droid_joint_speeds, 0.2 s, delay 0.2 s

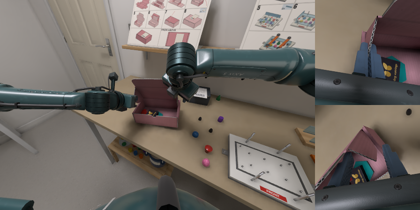R joints 108 22 -90 110 -110 97 -52, 484 -57 178, 60 -14 -79, -58 -76 -30, 51. L joints 107 54 -113 128 30 -53 86, 525 145 124, 83 -25 -50, -27 -96 3, 2. Torso joints 251. Base. Camera 115 6 412, 79 6 -62, 7 -100 0

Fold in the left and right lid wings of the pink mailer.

[0.06, 0.00, -0.21, 0.18, -0.15, -0.06, -0.67, 0.57, 0.02, -0.12, 0.00, -0.01, 0.03, -0.15, -0.03, 1.00, 0.000, 0.000, 0.000, 0.00]
